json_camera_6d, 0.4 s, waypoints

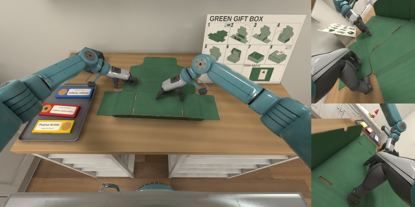R 61 -23 629, -3 57 82, -100 -8 2, 70, tips 15 -14 122, 16 99 126, 6 44 74. L -145 -86 691, 12 48 87, -98 19 3, 28, tips 16 -17 106, 16 -77 108, 6 -44 74. Base. Head 0 54. Camera 511, 0 -58 -81
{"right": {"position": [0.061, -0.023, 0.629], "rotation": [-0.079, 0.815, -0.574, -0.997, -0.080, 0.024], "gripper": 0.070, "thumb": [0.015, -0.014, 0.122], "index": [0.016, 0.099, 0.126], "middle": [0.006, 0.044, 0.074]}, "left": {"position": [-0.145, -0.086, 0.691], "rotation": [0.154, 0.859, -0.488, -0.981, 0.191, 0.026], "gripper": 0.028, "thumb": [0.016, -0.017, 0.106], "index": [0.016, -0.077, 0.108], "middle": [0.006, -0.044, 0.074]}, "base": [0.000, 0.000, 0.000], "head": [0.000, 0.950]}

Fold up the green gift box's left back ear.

{"right": {"position": [0.065, -0.014, 0.639], "rotation": [-0.081, 0.810, -0.581, -0.997, -0.065, 0.049], "gripper": 0.055, "thumb": [0.017, -0.007, 0.124], "index": [0.016, 0.091, 0.127], "middle": [0.006, 0.044, 0.074]}, "left": {"position": [-0.135, -0.086, 0.693], "rotation": [0.154, 0.859, -0.488, -0.981, 0.190, 0.026], "gripper": 0.028, "thumb": [0.016, -0.017, 0.106], "index": [0.015, -0.077, 0.108], "middle": [0.006, -0.044, 0.073]}, "base": [0.000, 0.000, 0.000], "head": [0.001, 0.950]}
